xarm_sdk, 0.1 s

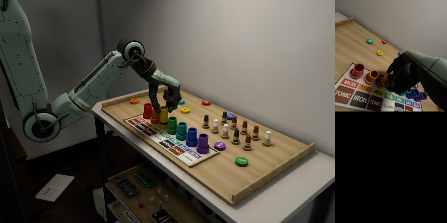R 462 211 99, 0 0 -100, 88 48 0, 22, tips 19 35 149, 31 76 150, 7 76 150, -14 52 67. Base. Camera 485 -733 528, -1 90 -43, 100 1 0
arm.set_servo_cartesian([461.5, 210.6, 98.9, -180.0, -0.1, 118.6])
arm.set_gripper_position(163)
arm.move_thumb(19.5, 34.8, 148.5)
arm.move_index(30.8, 76.1, 149.6)
arm.move_middle(7.4, 75.9, 149.8)
arm.move_ring(-14.2, 52.0, 67.3)
base.move(0.0, 0.0, 0.0)

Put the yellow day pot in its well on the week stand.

arm.set_servo_cartesian([461.6, 210.7, 97.8, -179.9, -0.1, 118.7])
arm.set_gripper_position(52)
arm.move_thumb(19.8, 48.9, 144.6)
arm.move_index(29.6, 68.5, 147.3)
arm.move_middle(7.3, 69.2, 147.4)
arm.move_ring(-13.7, 51.4, 67.4)
base.move(0.2, 0.0, 0.0)
